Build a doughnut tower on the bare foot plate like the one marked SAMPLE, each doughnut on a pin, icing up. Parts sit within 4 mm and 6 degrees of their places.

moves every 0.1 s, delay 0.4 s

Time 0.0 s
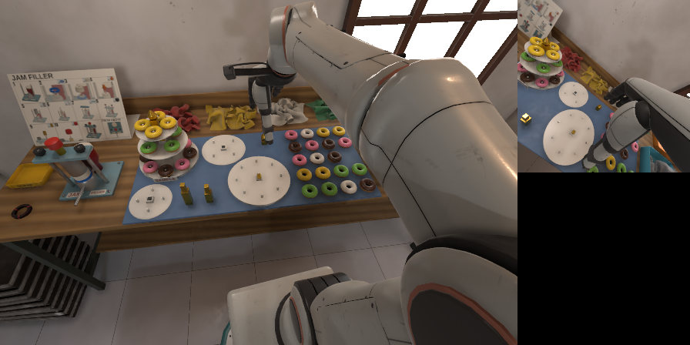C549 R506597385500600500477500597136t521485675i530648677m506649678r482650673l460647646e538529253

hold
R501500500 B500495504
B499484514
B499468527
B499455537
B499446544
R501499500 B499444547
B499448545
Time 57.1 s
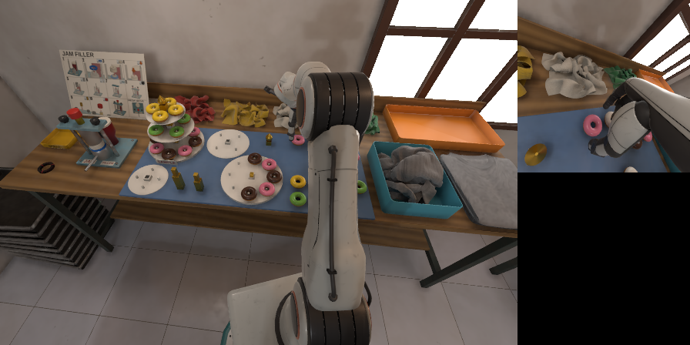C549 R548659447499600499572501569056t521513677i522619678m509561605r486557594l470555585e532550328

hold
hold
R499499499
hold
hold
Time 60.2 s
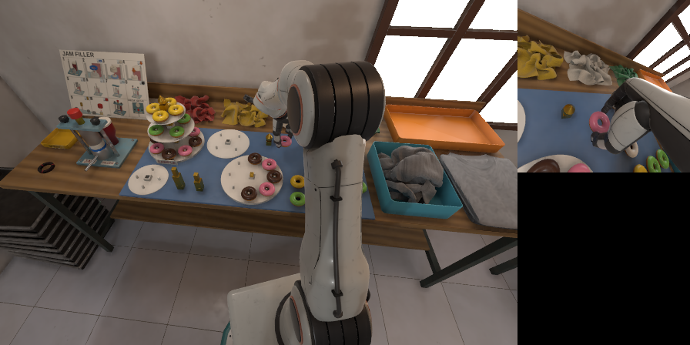C549 R527654427501600501567499575032t522529676i522601678m509562597r486558586l469557578e526538309

R463498462499495500500
R463499461499495501500
R463500462498495501500t500503500i500497500
R465502464498496501500
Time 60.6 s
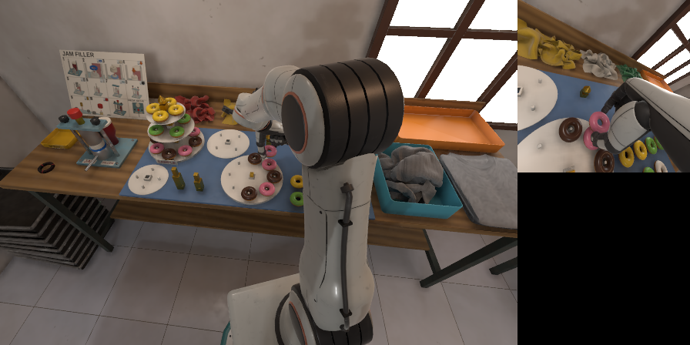C549 R512653413501600501562499579032t522529676i522601678m509562597r486558586l469557578e524534300

R468503468499497501500i500496500
R473504472498497501500
R478504477m500500501r500500501l501500501
R484505483499499501500t500502500i500498500m500500502
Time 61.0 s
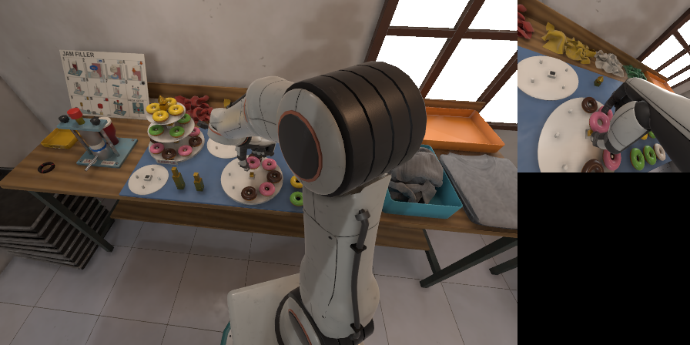C549 R496652396501600501556498583031t522529676i522601678m509562597r486558586l469557578e523531291

R489505488t500501500m500500503r500500502l501499502
R494505493r500500502l500499502
R498504497m500500503r500500502l500499502
R500502499r500500502l500500502
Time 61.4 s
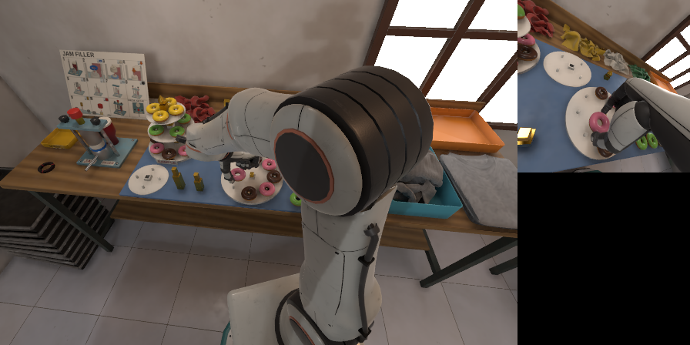C549 R483654383501600501552499585031t522529677i522600678m509562597r486558587l470557578e521530286

hold
Rm500500502r500500502
Rl501500501
Rt499501500
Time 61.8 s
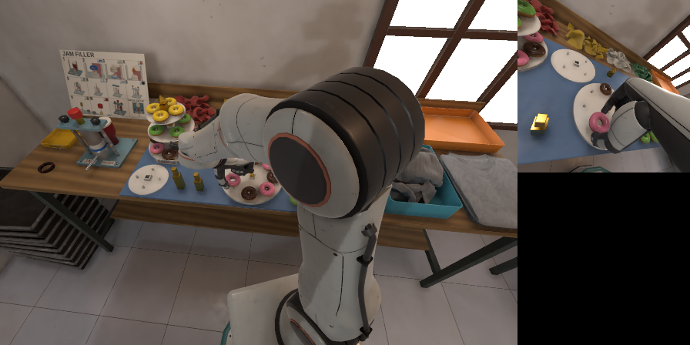C549 R480656381500600501552499585031t522529677i521600679m509562601r486558589l469556581e520530286

hold
hold
R502499500i500499499
hold
hold
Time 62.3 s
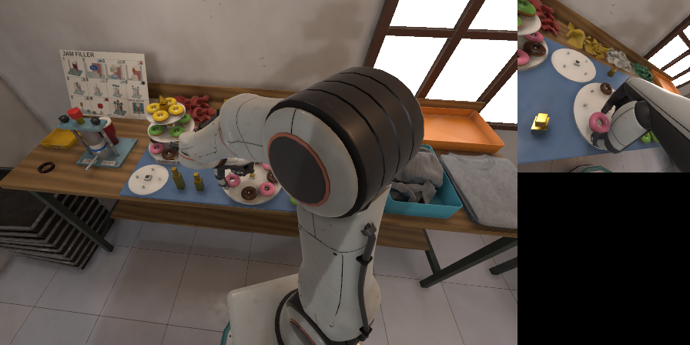C549 R480656381500600500552500585031t521528677i521600679m509562603r486558592l470556583e520530287

hold
R501505500
R501511501
R501514501l500500501
